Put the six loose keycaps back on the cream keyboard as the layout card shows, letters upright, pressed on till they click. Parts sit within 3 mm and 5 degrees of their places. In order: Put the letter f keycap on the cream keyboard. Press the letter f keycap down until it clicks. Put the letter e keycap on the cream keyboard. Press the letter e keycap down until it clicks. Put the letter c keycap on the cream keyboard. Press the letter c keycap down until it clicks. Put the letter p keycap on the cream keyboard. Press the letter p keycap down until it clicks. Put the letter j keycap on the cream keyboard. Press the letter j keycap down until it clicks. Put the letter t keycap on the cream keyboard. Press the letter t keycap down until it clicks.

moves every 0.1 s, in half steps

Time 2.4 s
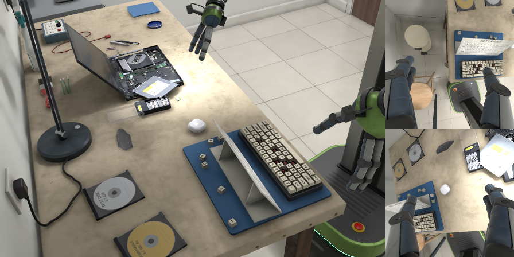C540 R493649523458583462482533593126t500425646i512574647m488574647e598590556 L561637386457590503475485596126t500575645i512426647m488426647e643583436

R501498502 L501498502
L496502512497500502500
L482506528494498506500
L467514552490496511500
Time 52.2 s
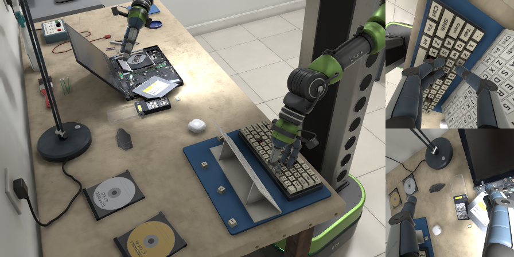C540 R434650530458583462482533593126t500425646i512574647m488574647e540605563 L547690434500600500427500431020t500519646i512482647m488482647e630601486

L508490502510498489500
L514482503519498478500
L518480505526498471500
L519484507530500469500
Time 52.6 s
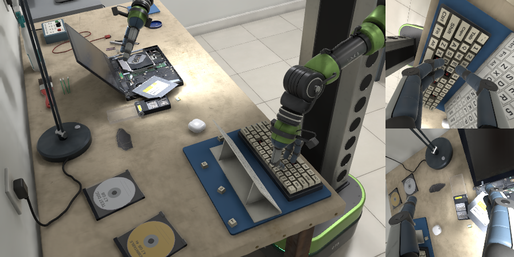C540 R434649530458583462482533593126t500425646i512574647m488574647e540605563 L550688435511599510429515431020t500519646i512482647m488482647e626602485

L515492505521500477500
L509500503
L506506501
L504512502
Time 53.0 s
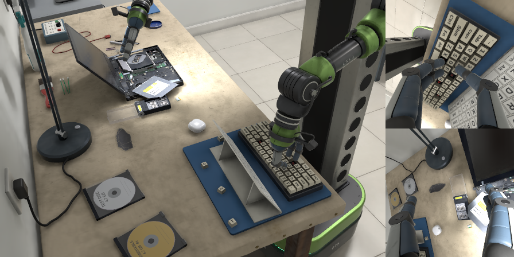C540 R434650530458583462482533593126t500425646i512574647m488574647e540605563 L551688436519597517430526433020t500519646i512482647m488482647e622603483

L503518501
L503522501
hold
L504514502502500499500
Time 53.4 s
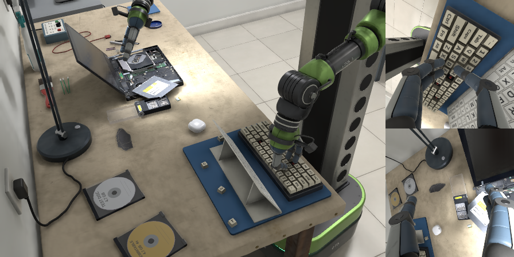C540 R434650530458583462482533593126t500425646i512574647m488574647e540605563 L551690435518597517430525433017t500516644i512482647m488482647e621603482

Lt500504501
Lt500505502
Lt500506502
Lt500507503
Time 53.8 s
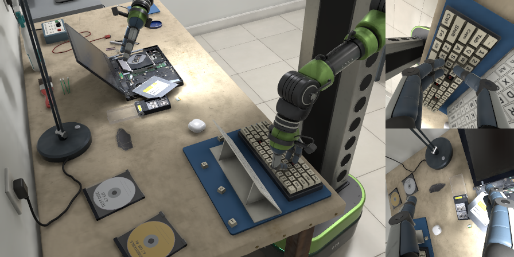C540 R434650530458583462482533593126t500425646i512574647m488574647e540605563 L551690435518597517430525433017t500515644i512482647m488482647e621604482

L503496505500500500500t500508503
L502474506499500503500
L492456510495498510500t500508503
L478442514488496522500t500503501
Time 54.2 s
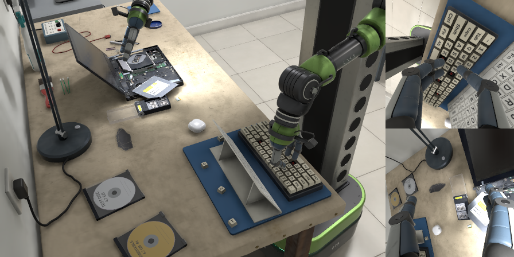C540 R434650530458583462482533593126t500425646i512574647m488574647e540605563 L550687436517597516430523432024t500522646i512482647m488482647e623603483

L467442519483494532500t500498499
L458448523480494539500t500496499
L456456524479492542500
L453462523479492545500
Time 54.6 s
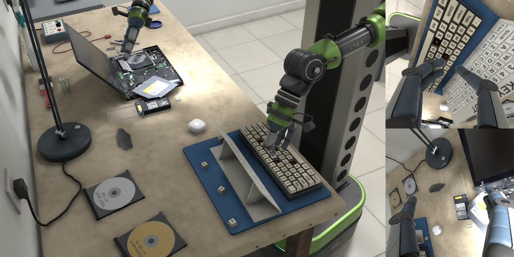C540 R434649530458583462482533593126t500425646i512574647m488574647e540605563 L542678439494600504431499428021t500520646i512482647m488482647e632601485

L454464520479492545500
L454464520480492546500
L453464519482494545500
L451466520483494547500
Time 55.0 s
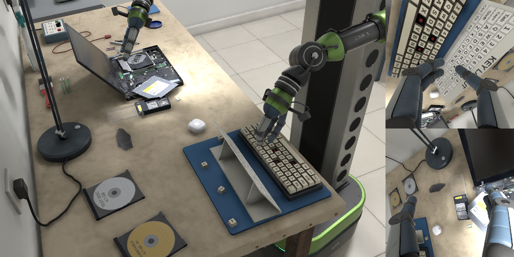C540 R434649530458583462482533593126t500425646i512574647m488574647e540605563 L534672442469595492437473427020t500519646i512482647m488482647e641598483

L446466516483494547500
L444464513483494547500
L432460508485496547500
L418456503487498549500
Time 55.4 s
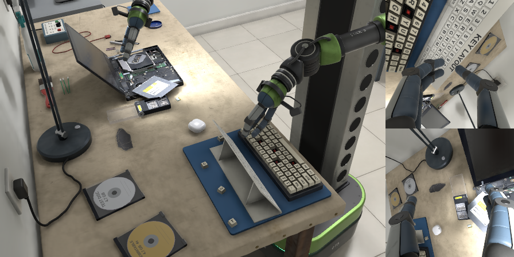C540 R434649530458583462482533593126t500425646i512574647m488574647e540605563 L523666444447583482449452428020t500519646i512482647m488482647e643598478

L401460497492498539500
L383470492499498520500
L376488489505496497500
L381512489511496476500
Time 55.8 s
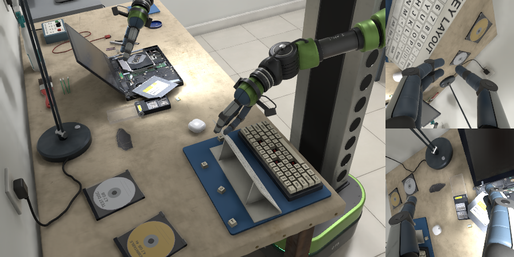C540 R434649530458583462482533593126t500425646i512574647m488574647e540605563 L504662442439577480456446428020t500519646i512482647m488482647e631602475

L395534492514498462500
L411554495516498454500
L423570499515500453500
L430584502515500453500
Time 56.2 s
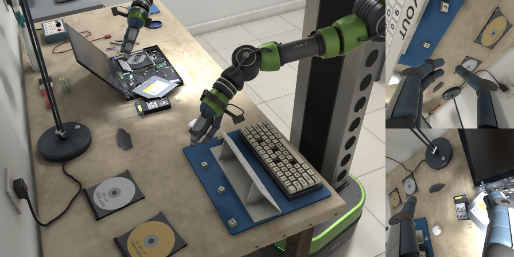C540 R434650530458583462482533593126t500425646i512574647m488574647e540605563 L490672441460591487446465424020t500519646i512482647m488482647e608605472

L444592505515500453500
L462590511515498453500
L494578520516498454500
L531556533515500457500
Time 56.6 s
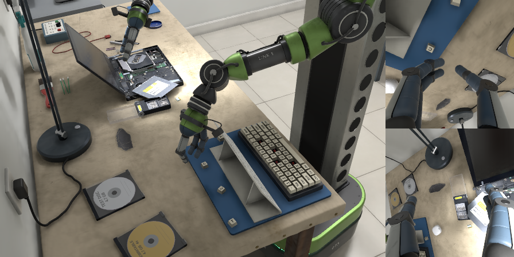C540 R434650530458583462482533593126t500425646i512574647m488574647e541605563 L484685443483598493440484422020t500519646i512482647m488482647e585603470

L552542536513502465500
L552538528508502476500
L538534518505502485500
L520522509
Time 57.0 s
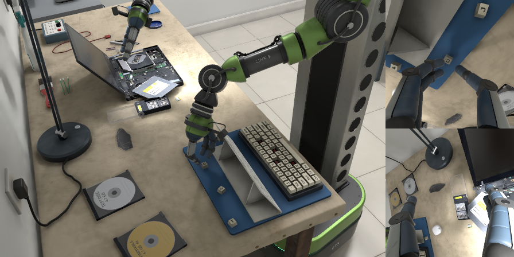C540 R434649530458583462482533593126t500425646i512574647m488574647e541605563 L492693448500600499438499422020t500519646i512482647m488482647e582602470

hold
hold
hold
hold
hold
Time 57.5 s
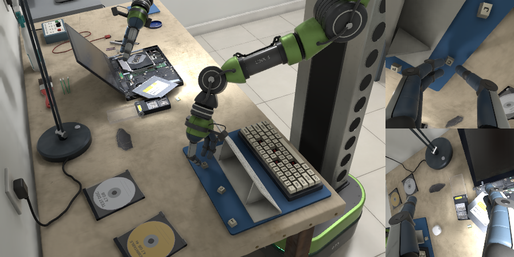C540 R434650530458583462482533593126t500425646i512574647m488574647e541605563 L492694448500600500438500422020t500519646i512482647m488482647e582602470

hold
hold
L501512502500498500500
L500524504501498502500
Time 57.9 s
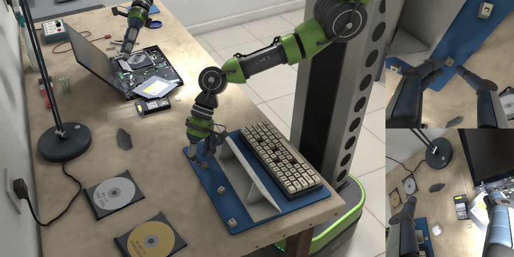C540 R434650530458583462482533593126t500425646i512574647m488574647e541605563 L492695449500600500438500422020t500519646i512482647m488482647e581602470

L500528504
L499522503
L500512500
hold
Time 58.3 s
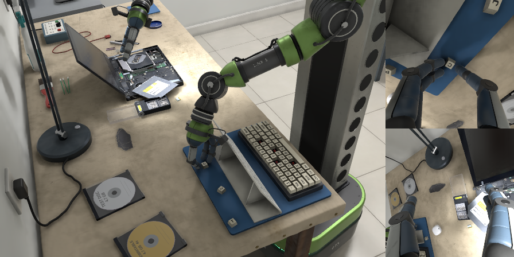C540 R434650530458583462482533593126t500425646i512574647m488574647e541605563 L492698449500600500438500421020t500519646i512482647m488482647e579601470

hold
Lt500495500i500505500m500505500
Lt500494500i500506500m500506500
Lt500494500i500506500m500506500
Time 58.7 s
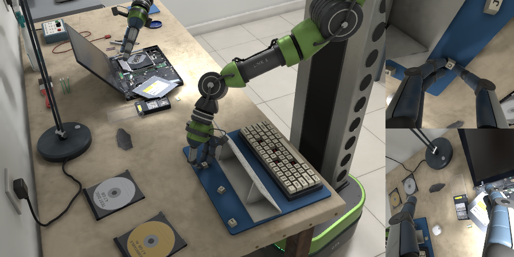C540 R434650530458583462482533593126t500425646i512574647m488574647e541605563 L492698449500600500438500421012t500515646i512486647m488486647e579601470

Lt500494499i500506499m500507499
Li500503499m500506499
Lt500500499i500501499m500506499
Lm500505500
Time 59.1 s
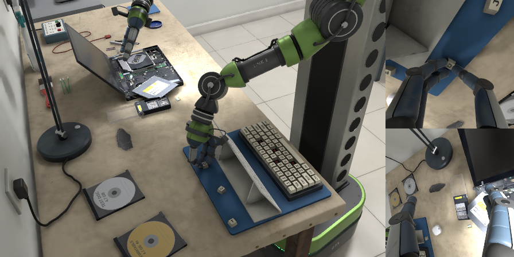C540 R434650530458583462482533593126t500425646i512574647m488574647e541605563 L492698449500600500438500421007t500513646i512487647m488493646e579601470

Lt500497499i500504499m500501500
L503498501i500503499
L503492501
L503484501i500503499
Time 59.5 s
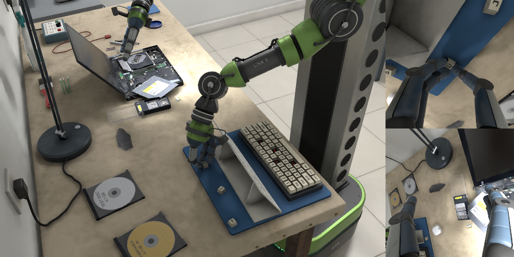C540 R434650530458583462482533593126t500425646i512574647m488574647e541605563 L492698449500600500438500421005t500512645i512487647m488494646e579601470

L503474501
L503470501
L502474499
hold
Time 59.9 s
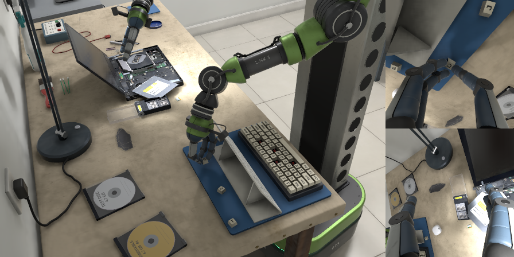C540 R434650530458583462482533593126t500425646i512574647m488574647e541605563 L492694449500600500438500421005t500512645i512486647m488493646e582602470

L502494499
hold
hold
L491484494498494504500
L481468486497490509500
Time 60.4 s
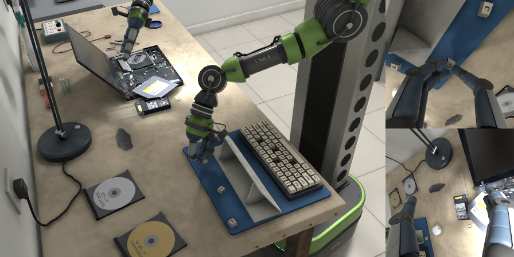C540 R434650530458583462482533593126t500425646i512574647m488574647e541605563 L491692448499600500439499420005t500512645i512486647m488493646e582602470

L467462474495482518500
L462464467493474526500
L471464466492470532500
L488454470491468534500
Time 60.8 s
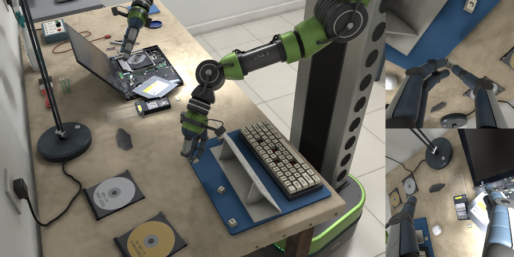C540 R434650530458583462482533593126t500425646i512574647m488574647e541605563 L485686443485599495452488413005t500512645i512486647m488493646e582602470

L515440479495468537500
L535428487496470538500
L552422492496470538500
L562420496499470539500
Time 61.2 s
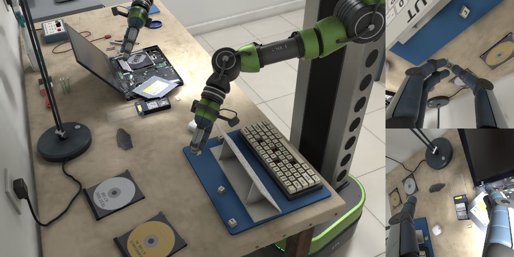C540 R434650530458583462482533593126t500425646i512574647m488574647e541605563 L490675441466593488472478407005t500512645i512486647m488493646e595605471

L566428495499470539500
L567436497502472539500
L567450497502472539500
L570460498504472540500
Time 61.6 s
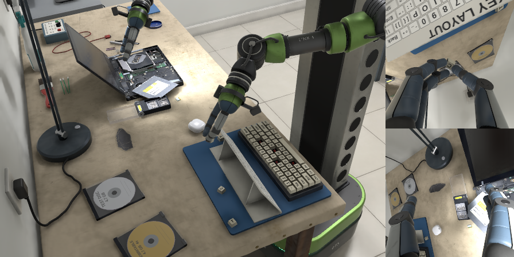C540 R434650530458583462482533593126t500425646i512574647m488574647e540605563 L500664440449584482493475404005t500512645i512486647m488493646e613605473

L575472499506472539500
L581484500509472537500
L591498501514470533500
L596512502519468526500
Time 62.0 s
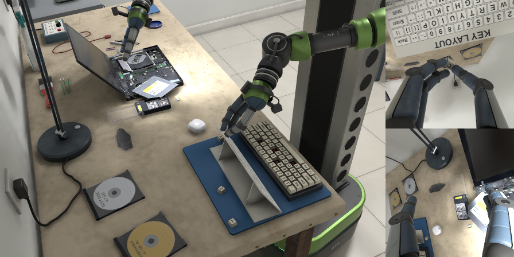C540 R434649530458583462482533593126t500425646i512574647m488574647e540605563 L513662440436573477514481403005t500512645i512486647m488493646e628603473

L599522503524466515500
L595530503527466502500
L587532501531468489500
L575532499532470479500
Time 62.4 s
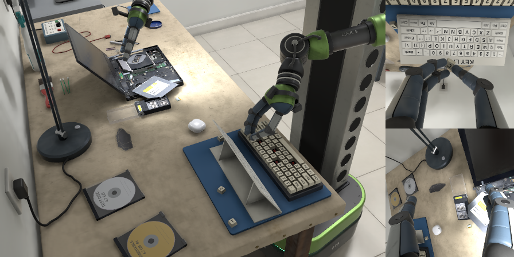C540 R434649530458583462482533593126t500425646i512574647m488574647e540605563 L529667440440576477532497405005t500512645i512486647m488493646e639599473

L565530498530474473500
L560528497528476470500
L556526497526476467500
L553526497526476467500
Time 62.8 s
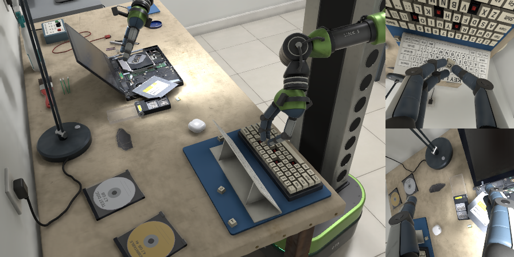C540 R434649530458583462482533593126t500425646i512574647m488574647e540605563 L539672440456588482546505411005t500512645i512486647m488493646e638599476

L548526497525476465500
L548526497524478463500
L546526497523478461500
L546528497523478461500
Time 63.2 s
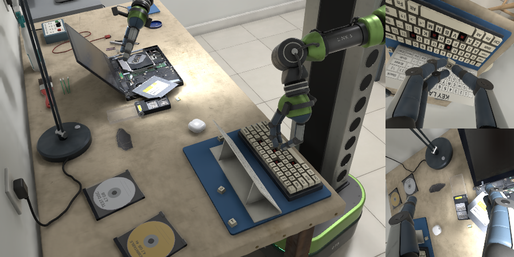C540 R434649530458583462482533593126t500425646i512574647m488574647e540605563 L547676440477597491558506419005t500512645i512486647m488493646e632601478

L543534496521478463500
L541538497518478465500
L531542497512484471500
L523544499508488478500
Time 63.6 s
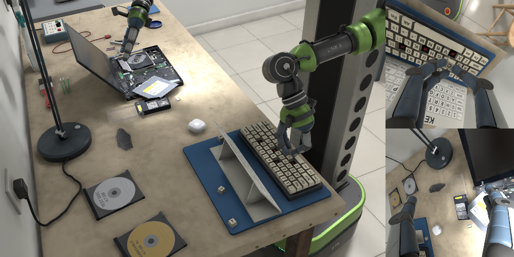C540 R434650530458583462482533593126t500425646i512574647m488574647e540605563 L554683439497600499568502426005t500512645i512486647m488493646e624603478

L514534500
hold
L504506500
hold
hold
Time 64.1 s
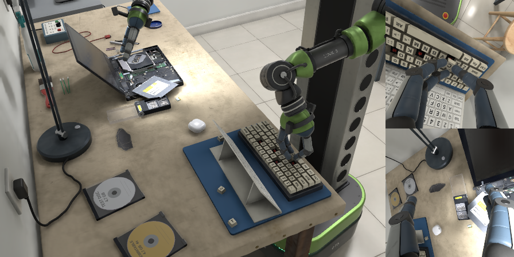C540 R434649530458583462482533593126t500425646i512574647m488574647e540605563 L555687439500600500569500428005t500512645i512486647m488493646e621604477

hold
hold
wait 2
L503510501
L503518501
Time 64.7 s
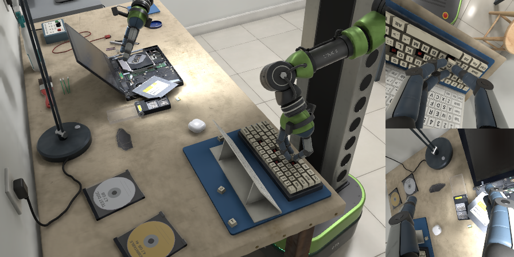C540 R434649530458583462482533593126t500425646i512574647m488574647e540605563 L555687439500600500569500428005t500512645i512486647m488493646e621604477

L503522501
L502516499
L502510499
Lt500499500
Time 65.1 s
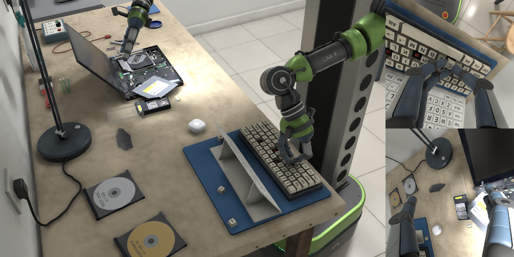C540 R434650530458583462482533593126t500425646i512574647m488574647e540605563 L555690439500600500569500428005t500512645i512486647m488493646e620604477

Li500501500
Lt500501500i500499500m500499500
Lt500502500i500498500m500497500
Lt500504500i500496500m500496500
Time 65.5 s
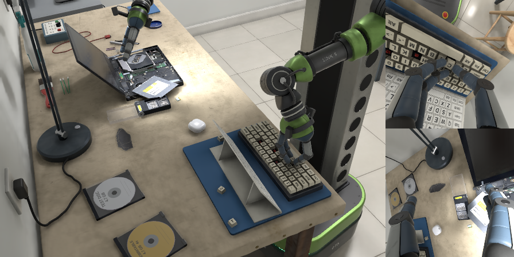C540 R434649530458583462482533593126t500425646i512574647m488574647e540605563 L555690439500600500569500428008t500513646i512485647m488493646e620604477

Lt500505500i500495500m500495500
Lm500491500
Lt500503499i500499499
hold
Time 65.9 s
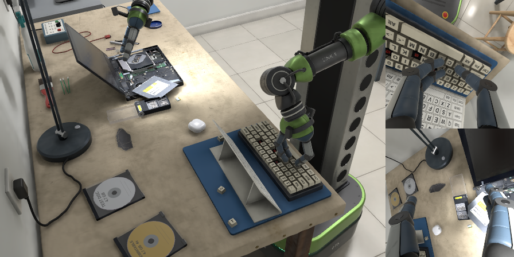C540 R434650530458583462482533593126t500425646i512574647m488574647e540605563 L555690439500600500569500428019t500518645i512481647m488484646e620604477

Lt500501500
hold
hold
L500490507511500510500
L498482516523500521500
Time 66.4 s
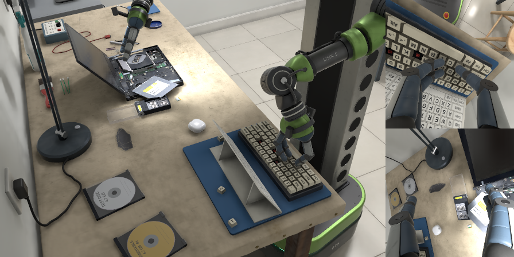C540 R434650530458583462482533593126t500425646i512574647m488574647e540605563 L555690439498600503569503428020t500519645i512482646m488482646e620604477

L497480521530500528500
L496486519531502530500
L497494514521500522500
L498500508
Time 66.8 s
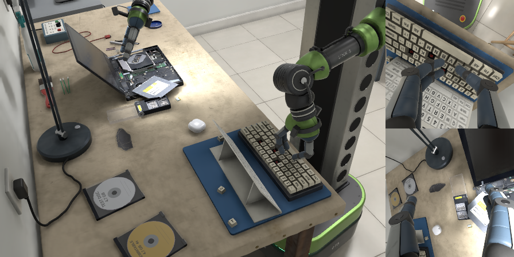C540 R434649530458583462482533593126t500425646i512574647m488574647e540605563 L554687443483597518567525430020t500519646i512482646m488482646e625603481

L499506503503500505500
L501512502
L500518500
L501522502
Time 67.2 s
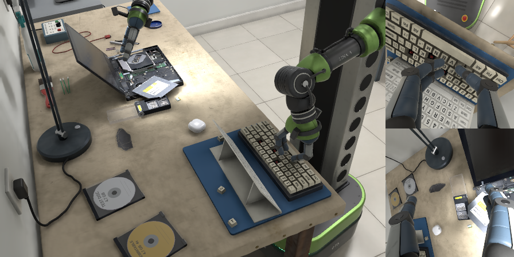C540 R434650530458583462482533593126t500425646i512574647m488574647e540605563 L553689443482597519566526430019t500518645i512482646m488482646e625603482

L501516502
L501514502t500502501
hold
Lt500504502
Lt500505502
Lt500506502
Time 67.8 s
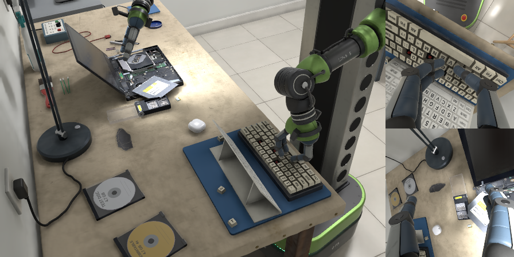C540 R434649530458583462482533593126t500425646i512574647m488574647e540605563 L553690443482597518566525430017t500516644i512482646m488482646e624603481

L499498506t500507503
L498474508502498503500t500507503
L489460519500494512500t500507503
L474454538498486523500t500503501
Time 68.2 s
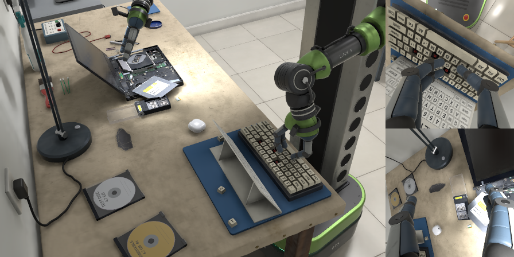C540 R434650530458583462482533593126t500425646i512574647m488574647e540605563 L552686444479596518567527431024t500523647i512482646m488482646e626603482

L460462557496478531500t500498499
L453476571498474537500t500497499
L448486574500472540500t500497499
L445492574501472542500
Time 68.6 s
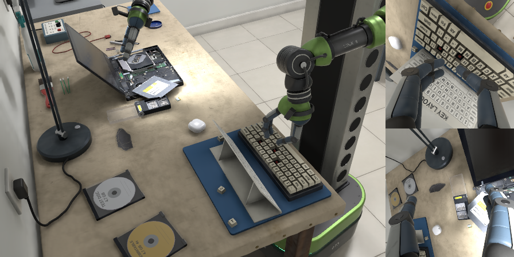C540 R434649530458583462482533593126t500425646i512574647m488574647e540605563 L543682455458590511569540440021t500520646i512482646m488482646e634601480

L443494575504472543500
L439496575506472542500
L432498579509472540500
L420502583514470533500
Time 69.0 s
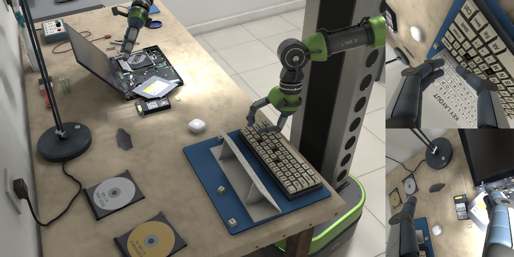C540 R434649530458583462482533593126t500425646i512574647m488574647e540605563 L532681467437578505567557453021t500520646i512482646m488482646e637600473

L411502579520468520500
L408504571524468501500
L413506556522470483500
L424508544520476468500
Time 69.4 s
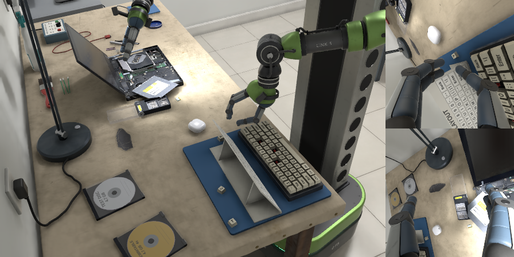C540 R434649530458583462482533593126t500425646i512574647m488574647e540605563 L517682478436577502574562473021t500520646i512482646m488482646e624603470

L432514535516478459500
L436520527514480455500
L440526522511480455500
L446530516508480454500
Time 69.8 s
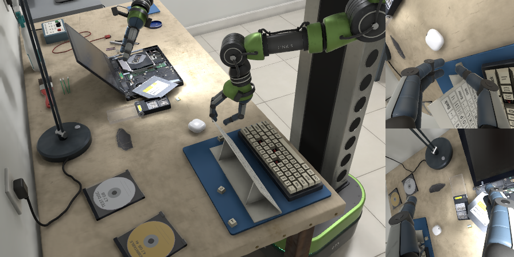C540 R434650530458583462482533593126t500425646i512574647m488574647e540605563 L507687483457590502589543487021t500520646i512482646m488482646e601605473

L459526507506480453500
L473516496503482453500
L494508483501484454500
L511502474501484454500
